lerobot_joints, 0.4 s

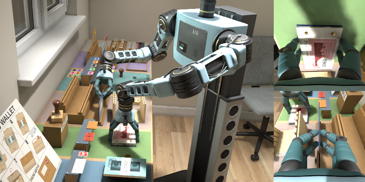R joints -19 37 10 111 85 -65 24, 422 -241 94, 40 71 -59, 87 -49 1, 2, tips 19 -9 131, 19 9 131, -19 10 131, -19 -9 131. L joints 77 15 -110 87 77 -65 -128, 426 17 20, 0 -1 -100, 91 -42 1, 104, tips 19 60 132, 19 -60 133, -19 -60 133, -19 59 133. Torso joints 713. Base. Camera 959 1081 795, -44 -79 -42, -89 46 6
{"right_j1.pos": -18.8, "right_j2.pos": 36.8, "right_j3.pos": 9.9, "right_j4.pos": 110.8, "right_j5.pos": 85.5, "right_j6.pos": -65.3, "right_j7.pos": 24.3, "right_grip.pos": 2, "right_thumb_x.pos": 18.6, "right_thumb_y.pos": -9.2, "right_thumb_z.pos": 130.8, "right_index_x.pos": 18.6, "right_index_y.pos": 8.8, "right_index_z.pos": 131.2, "right_middle_x.pos": -18.6, "right_middle_y.pos": 10.0, "right_middle_z.pos": 130.8, "right_ring_x.pos": -18.6, "right_ring_y.pos": -8.8, "right_ring_z.pos": 131.5, "left_j1.pos": 76.7, "left_j2.pos": 15.2, "left_j3.pos": -110.1, "left_j4.pos": 86.8, "left_j5.pos": 77.2, "left_j6.pos": -65.3, "left_j7.pos": -128.3, "left_grip.pos": 93, "left_thumb_x.pos": 18.6, "left_thumb_y.pos": 59.9, "left_thumb_z.pos": 132.3, "left_index_x.pos": 18.6, "left_index_y.pos": -60.0, "left_index_z.pos": 132.8, "left_middle_x.pos": -18.6, "left_middle_y.pos": -60.4, "left_middle_z.pos": 132.6, "left_ring_x.pos": -18.6, "left_ring_y.pos": 59.2, "left_ring_z.pos": 132.6, "t1.pos": 712.8, "forward.pos": 0.0, "left.pos": 0.0, "turn_left.pos": 0.0}

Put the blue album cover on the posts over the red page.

{"right_j1.pos": -18.8, "right_j2.pos": 36.8, "right_j3.pos": 10.0, "right_j4.pos": 110.8, "right_j5.pos": 85.5, "right_j6.pos": -65.3, "right_j7.pos": 24.3, "right_grip.pos": 0, "right_thumb_x.pos": 18.6, "right_thumb_y.pos": -4.0, "right_thumb_z.pos": 129.4, "right_index_x.pos": 18.6, "right_index_y.pos": -0.4, "right_index_z.pos": 127.9, "right_middle_x.pos": -18.6, "right_middle_y.pos": 1.7, "right_middle_z.pos": 128.3, "right_ring_x.pos": -18.6, "right_ring_y.pos": 1.7, "right_ring_z.pos": 128.0, "left_j1.pos": 76.7, "left_j2.pos": 15.2, "left_j3.pos": -110.1, "left_j4.pos": 86.8, "left_j5.pos": 77.2, "left_j6.pos": -65.3, "left_j7.pos": -128.3, "left_grip.pos": 100, "left_thumb_x.pos": 18.6, "left_thumb_y.pos": 65.1, "left_thumb_z.pos": 131.3, "left_index_x.pos": 18.6, "left_index_y.pos": -64.4, "left_index_z.pos": 131.8, "left_middle_x.pos": -18.6, "left_middle_y.pos": -65.2, "left_middle_z.pos": 131.7, "left_ring_x.pos": -18.6, "left_ring_y.pos": 64.4, "left_ring_z.pos": 131.6, "t1.pos": 712.8, "forward.pos": -0.1, "left.pos": 0.1, "turn_left.pos": 0.0}
